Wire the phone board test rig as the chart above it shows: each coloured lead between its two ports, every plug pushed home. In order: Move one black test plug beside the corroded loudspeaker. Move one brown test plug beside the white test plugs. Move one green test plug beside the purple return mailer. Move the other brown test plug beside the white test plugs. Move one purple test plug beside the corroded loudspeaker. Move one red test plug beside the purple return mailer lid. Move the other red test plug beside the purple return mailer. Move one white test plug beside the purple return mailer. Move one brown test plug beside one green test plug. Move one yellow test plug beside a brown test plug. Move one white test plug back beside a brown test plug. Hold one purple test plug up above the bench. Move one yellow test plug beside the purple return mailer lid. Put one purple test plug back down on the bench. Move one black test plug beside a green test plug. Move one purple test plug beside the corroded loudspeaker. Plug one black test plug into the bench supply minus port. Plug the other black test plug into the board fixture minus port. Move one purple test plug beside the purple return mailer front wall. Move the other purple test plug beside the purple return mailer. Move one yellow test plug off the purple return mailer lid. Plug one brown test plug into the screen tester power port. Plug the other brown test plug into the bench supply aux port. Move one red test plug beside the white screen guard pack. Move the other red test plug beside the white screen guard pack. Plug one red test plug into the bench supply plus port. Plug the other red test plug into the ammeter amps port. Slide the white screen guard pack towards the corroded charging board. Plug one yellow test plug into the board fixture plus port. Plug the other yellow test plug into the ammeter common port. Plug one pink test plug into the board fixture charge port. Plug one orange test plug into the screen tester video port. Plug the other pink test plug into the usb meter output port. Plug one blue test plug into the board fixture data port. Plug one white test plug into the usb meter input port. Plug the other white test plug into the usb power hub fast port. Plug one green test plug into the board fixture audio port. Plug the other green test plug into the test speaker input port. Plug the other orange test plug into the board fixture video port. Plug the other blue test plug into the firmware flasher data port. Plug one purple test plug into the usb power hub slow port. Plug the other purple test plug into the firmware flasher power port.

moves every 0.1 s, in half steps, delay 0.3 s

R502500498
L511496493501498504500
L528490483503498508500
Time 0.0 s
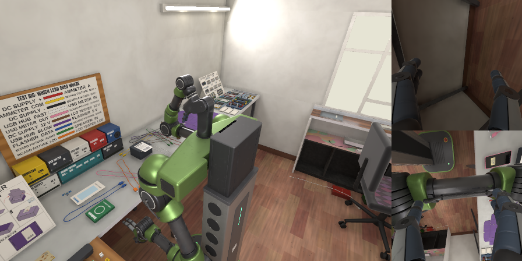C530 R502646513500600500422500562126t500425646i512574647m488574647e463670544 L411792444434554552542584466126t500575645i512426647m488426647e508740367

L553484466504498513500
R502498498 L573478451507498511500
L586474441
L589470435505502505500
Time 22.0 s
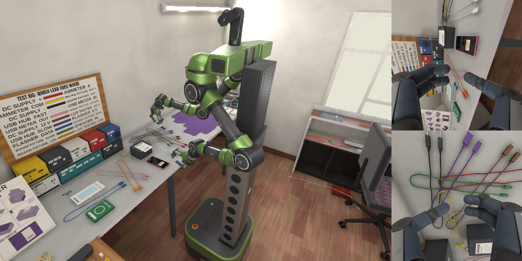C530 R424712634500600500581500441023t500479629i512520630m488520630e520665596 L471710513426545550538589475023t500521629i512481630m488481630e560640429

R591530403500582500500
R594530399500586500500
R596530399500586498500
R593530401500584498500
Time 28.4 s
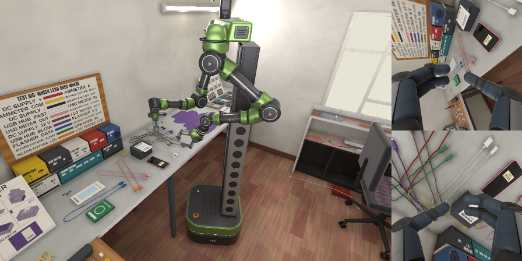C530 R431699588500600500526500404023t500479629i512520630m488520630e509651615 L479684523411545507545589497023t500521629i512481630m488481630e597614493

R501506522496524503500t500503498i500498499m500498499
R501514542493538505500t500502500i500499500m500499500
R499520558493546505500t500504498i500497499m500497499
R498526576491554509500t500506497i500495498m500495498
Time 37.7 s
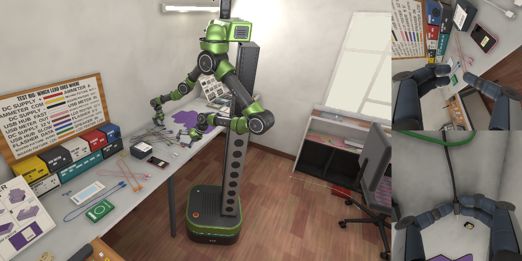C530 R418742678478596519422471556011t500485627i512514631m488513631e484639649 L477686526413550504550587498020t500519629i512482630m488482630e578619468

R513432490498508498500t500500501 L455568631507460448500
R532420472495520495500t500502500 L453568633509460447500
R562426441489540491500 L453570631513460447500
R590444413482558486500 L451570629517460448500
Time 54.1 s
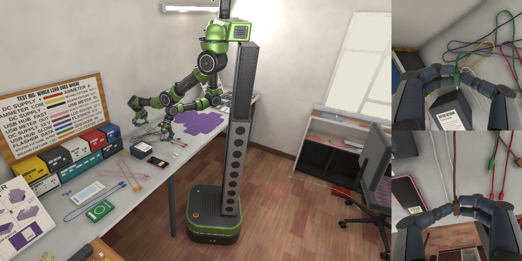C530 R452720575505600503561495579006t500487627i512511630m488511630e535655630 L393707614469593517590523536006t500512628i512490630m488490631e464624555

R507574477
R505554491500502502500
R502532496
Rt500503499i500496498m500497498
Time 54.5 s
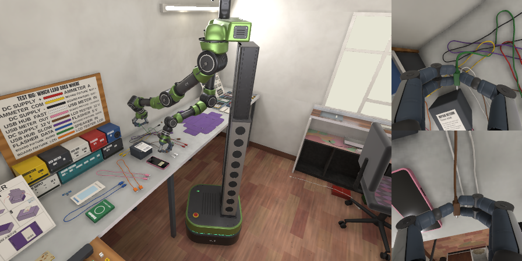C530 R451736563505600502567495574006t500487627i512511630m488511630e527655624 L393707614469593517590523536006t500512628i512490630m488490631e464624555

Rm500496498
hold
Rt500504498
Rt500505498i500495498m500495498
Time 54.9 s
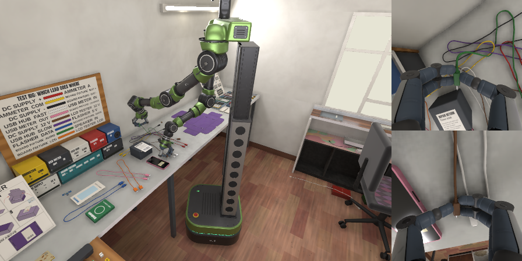C530 R451743562504600502568496573007t500487627i512511630m488511630e525654623 L393707614469593517590523536006t500512628i512490630m488490631e464624555

Rt500506497i500494497m500494497
hold
hold
Rt500505498i500495498m500495498
R502500500t500501500i500499499m500499499
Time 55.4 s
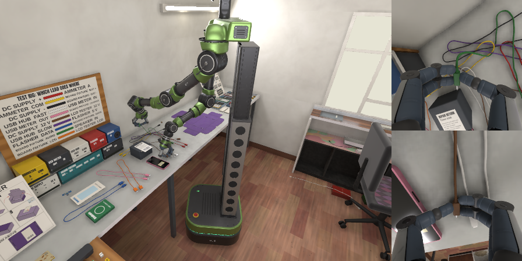C530 R451743562504600502568496573007t500487627i512511630m488511630e525654623 L393707614469593517590523536006t500512628i512490630m488490631e464624555

Rt500496501i500504500m500505500
Rt500495502i500506500m500507500
Rt500494502i500506500m500507500
Ri500505501m500506501
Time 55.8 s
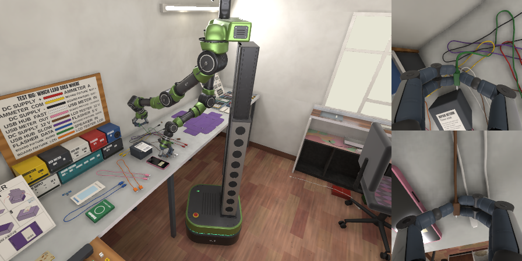C530 R451743562504600502568496573007t500487627i512511630m488511630e525654623 L393707614469593517590523536006t500512628i512490630m488490631e464624555

R502500498t500495503i500502501
R502498498t500495503m500501501
R502492498m500499500
R502478500
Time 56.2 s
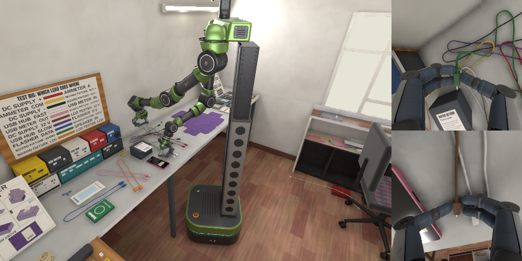C530 R451743562504600501568496573017t500483628i512517630m488518630e525654623 L393707614469593517590523536006t500512628i512490630m488490631e464624555

R503458504t500497502
R504430513t500501500
R507422539500502500500t500502499
R512428582500504500500
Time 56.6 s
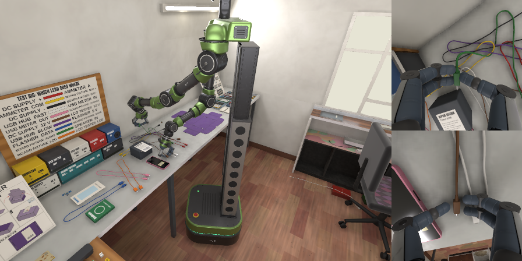C530 R451742562504600502568496573021t500479630i512518631m488518631e526655623 L393707614469593517590523536006t500512628i512490630m488490631e464624555

R515448621500506500500t500502499
R520470646500506500500
R521488652502506500500
R520500646502506500500
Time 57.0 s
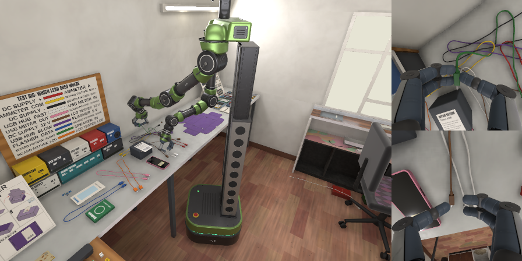C530 R452731568504600501568496573020t500480630i512518631m488518631e531655628 L393707614469593517590523536006t500512628i512490630m488490631e464624555

R516510623
R513520590502504500500
R509522556
R505516527
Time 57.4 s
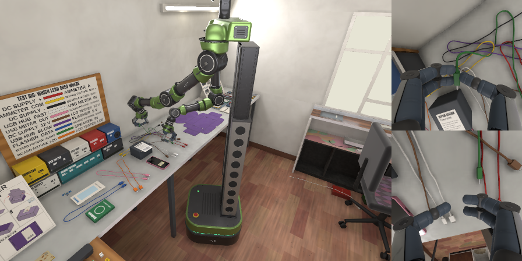C530 R455727591504600501571497570019t500481630i512518631m488518631e545654633 L393707615469593517590523536006t500512628i512490630m488490631e464624555

R503508510
hold
hold
R502500498
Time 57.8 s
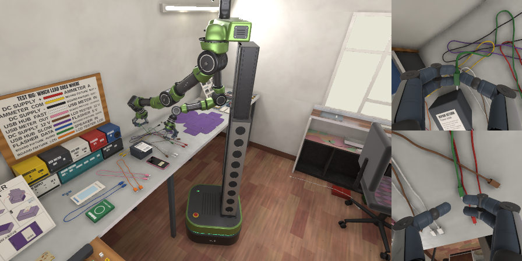C530 R456730603504600501572496569019t500481630i512518631m488518631e549653632 L393707614469593517590523536006t500512628i512490630m488490631e464624555

hold
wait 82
R504512502500492500500
R503528506500484500500
R505544509500480500500
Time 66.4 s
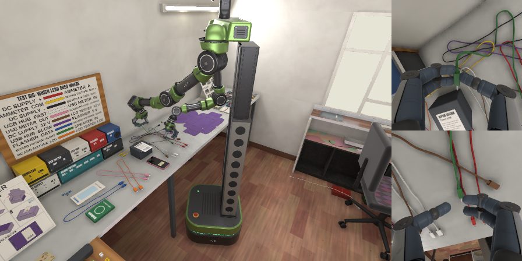C530 R456731604504600501572496569019t500481630i512518631m488518631e549653632 L393707614469593517590523536006t500512628i512490630m488490631e464624555

R503552508500480500500
R503550506500486500500
R502544502
R502534500
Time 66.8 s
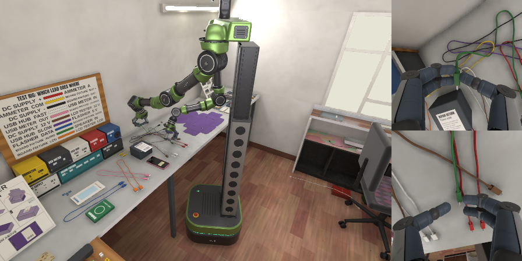C530 R457736605504600502566496575019t500481630i512518631m488518631e548654631 L393707614469593517590523536006t500512628i512490630m488490631e464624555

R502526498
R502516498
hold
R504512501
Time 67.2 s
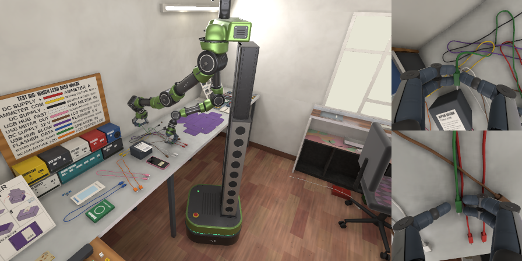C530 R457743605504600502563496578019t500482629i512518631m488518631e545654630 L393707614469593517590523536006t500512628i512490630m488490631e464624555

Rt500498502
Rm500498501
Rt500497502i500499499
Rt500497503
Rt500503502i500495500m500501501
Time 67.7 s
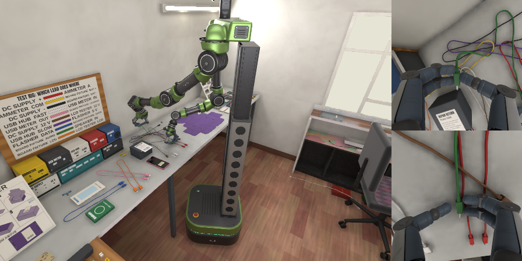C530 R456743605504600502563497578018t500483628i512518631m488519630e545654630 L393707614469593517590523536006t500512628i512490630m488490631e464623555

hold
Rt500503501i500495500
Rt500503501i500494500
Rt500503501i500499499
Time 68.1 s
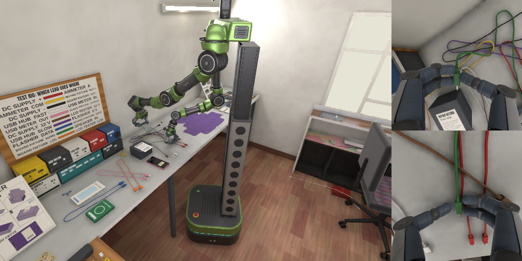C530 R456743605503600501563497578016t500484628i512516631m488519630e545654630 L393707614469593517590523536006t500512628i512490630m488490631e464623555

Rt500503501
Rt500503502
Rt500499501i500499500m500501501
Rt500501499i500496499m500498500
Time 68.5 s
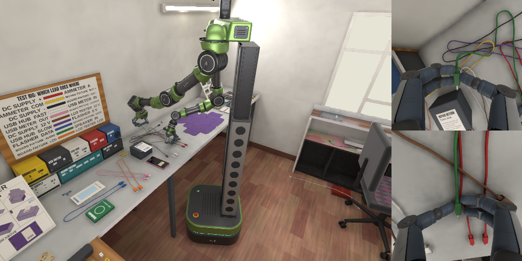C530 R456743605503600502563497578011t500488628i512515631m488518629e545654630 L393707614469593517590523536006t500512628i512490630m488490631e464623555

Rt500504497i500493497m500495499
Rt500505497i500493497m500494499
hold
hold
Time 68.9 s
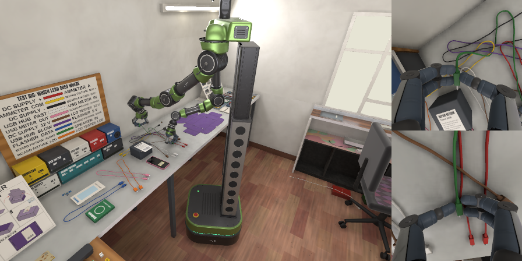C530 R456743605504600502563496578009t500490627i512515630m488518628e544654630 L393707614469593517590523536006t500512628i512490630m488490631e464623555

Rm500497501
hold
hold
hold
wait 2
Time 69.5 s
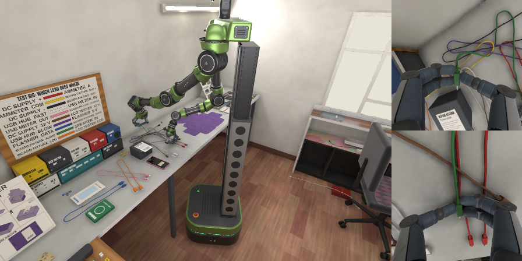C530 R457744606504600502563496578006t500491626i512513629m488516627e545654630 L393707615469593517590523536006t500512628i512490630m488490631e464623555

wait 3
R502496498
R502486498
R500476498
R498466500t500503500i500495499
R494460503t500502500i500496499m500499500
R491462507m500498500
R493472505t500503498i500495498
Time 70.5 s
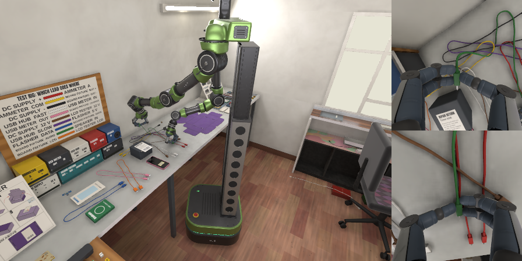C530 R457742606504600502563496578006t500491626i512513629m488516629e545654630 L392707614469594517590523536006t500512628i512490630m488490631e464624555

hold
hold
hold
hold
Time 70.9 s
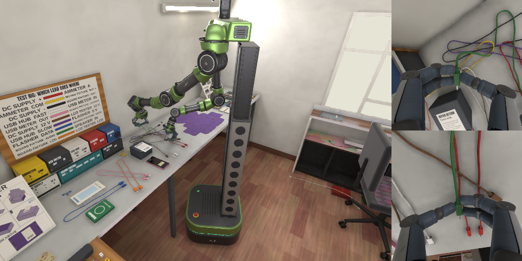C530 R455736606504600502563496578006t500490628i512513630m488516630e546654630 L393707614469593517590523536006t500512628i512490630m488490631e464624555

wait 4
R500488500498498500500
R499478504496496498500
R491468521499498496500
R483462540501500496500
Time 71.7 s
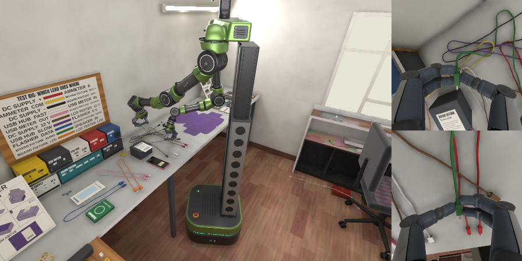C530 R455736607504600502563496578006t500490627i512512630m488515630e546654630 L393707614469593517590523536006t500512628i512490630m488490631e464624555

R467448556504502499500
R453428565504504502500
R449410564
R452396560
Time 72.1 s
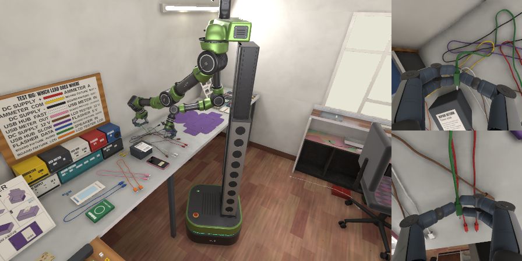C530 R454733608505600501562496579006t500490627i512512630m488515630e545654629 L393707614469593517590523536006t500512628i512490630m488490631e464624555

R456386557t500504498m500497498
R463382552502500500500t500505498i500495498m500496498
R470378547t500506497i500494497
R477376541
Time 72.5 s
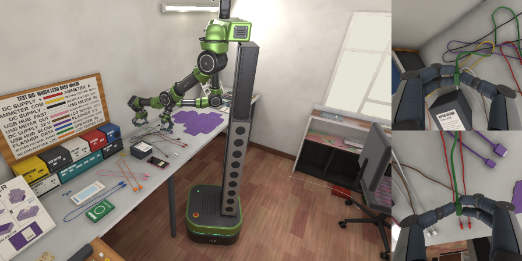C530 R446719620505600502563496577006t500490627i512512630m488515630e541655628 L393707615469593517590523536006t500512628i512490630m488490631e464624555

R481372536500498500500i500493497
R490370533498496500500
R500370528t500506497
R513370528498496502500
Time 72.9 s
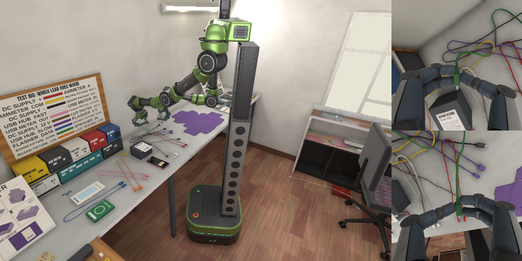C530 R440699628504600502563496577005t500491628i512512630m488515629e534655628 L393707615469593517590523536006t500512628i512490630m488490631e464624555

R526376532499496504500
R535380539499496506500
R542394552501500508500
R540406564502504512500
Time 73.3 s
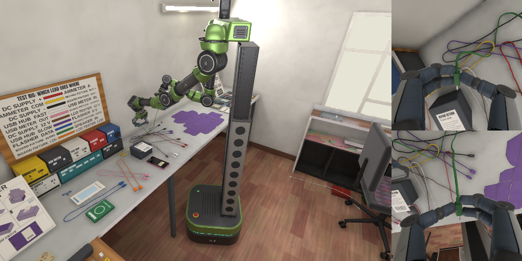C530 R439679633503600501562497579005t500491628i512512630m488515629e527655629 L393707615469594517590523536006t500512628i512490630m488490631e464624555

R530424580504510517500
R518442593505512521500
R511462606508512519500
R505480616510512517500
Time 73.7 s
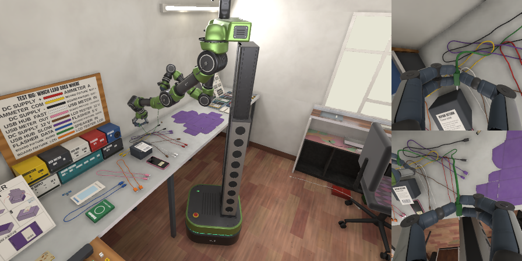C530 R445661641498600501561500579005t500491628i512512631m488515629e524655631 L393707615469593517590523536006t500512628i512490630m488490631e464624555

R501498621511508511500
R500514623511506507500
R505532622512502504500
R511546616512500500500
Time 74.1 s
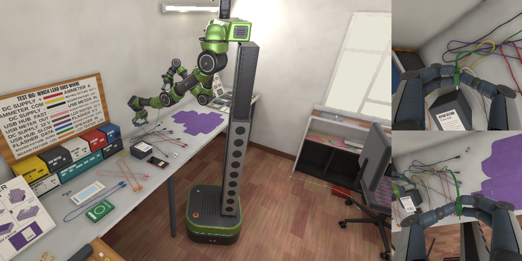C530 R447653658487599504566505575005t500491628i512512631m488515629e522654634 L393707615469593517590523536006t500512628i512490630m488490631e464624555

R525564602511498495500
R539576586511496491500
R556588564507496489500
R569594543505494489500
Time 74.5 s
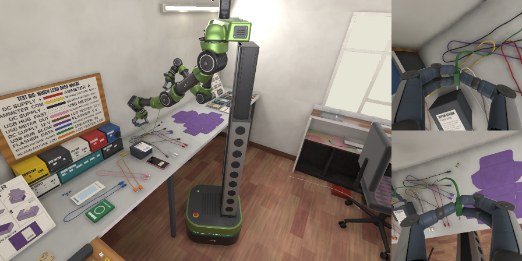C530 R447657678484598510567503574005t500491628i512512631m488515629e520654639 L393707615469593517590523536006t500512628i512490630m488490631e464624555

R578598520504492488500
R584598503502492486500
R587598485500490486500t500505497i500494497m500497499
R586596473498490486500t500504498i500495498
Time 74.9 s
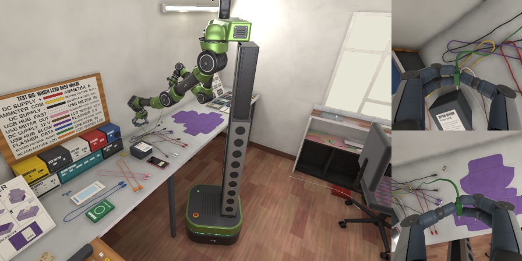C530 R454671691489598514566497575005t500491628i512512631m488515629e523654638 L393707615469593517590523536006t500512628i512490630m488490631e464624555

R583596462494488487500m500498500
R581596454491486489500
R575598447489486489500
R570600442489486491500
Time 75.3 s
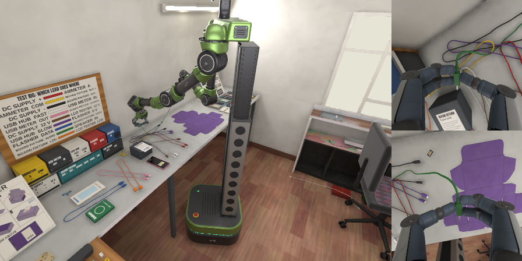C530 R468687690496599513561492579005t500491628i512512631m488515629e531655630 L393707615469593517590523536006t500512628i512490630m488490631e464624555

R562602441489488493500
R558604443491492495500
R553608446492494497500
R551608450494496497500
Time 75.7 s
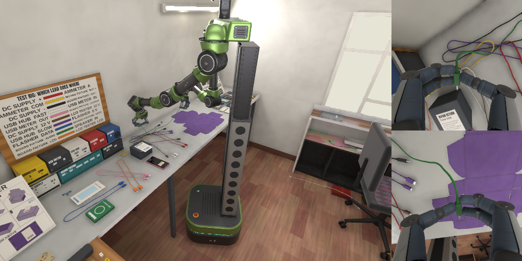C530 R480703683501600508554493584005t500491628i512512631m488515630e537655621 L393707615469593517590523536006t500512628i512490630m488490631e464624555

R546604456m500497499
R541598463t500505497i500494497m500496498
R536588470t500506497i500493497m500495498
R529578478i500493496
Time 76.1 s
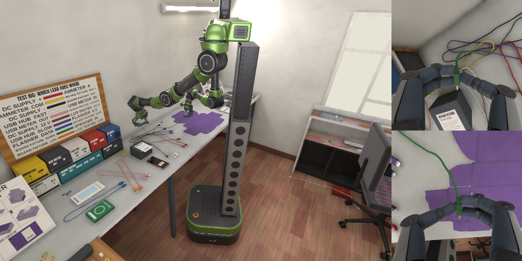C530 R489721674503600503551496586005t500491628i512512631m488515630e541654614 L393707615469593517590523536006t500512628i512490630m488490631e464624555

R520562484502502500500
R511548491
R507530495t500505497i500494497m500497499
Rt500504498i500495498
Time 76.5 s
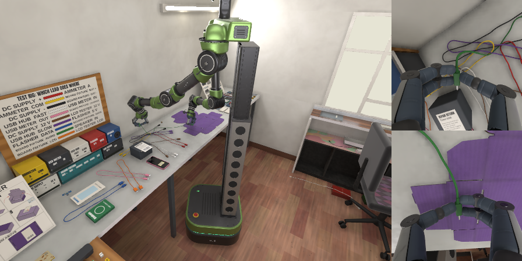C530 R495736669504600502550497586005t500491628i512512631m488515630e542653611 L393707615469593517590523536006t500512628i512490630m488490631e464624555

hold
Rt500505498i500494498
Rt500506497i500493497m500496498
hold
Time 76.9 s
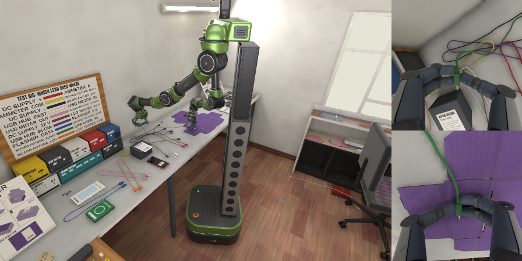C530 R496742668504600502551496586005t500491628i512512631m488515630e542653612 L393707615469593517590523536006t500512628i512490630m488490631e464623555

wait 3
Rt500500499i500498498m500499499
Rt500492501i500504499m500502500
Rt500489502i500507500m500504501
R502500498t500488503i500507501m500504502
Rt500489503i500505501m500503501
Rt500490503i500502500
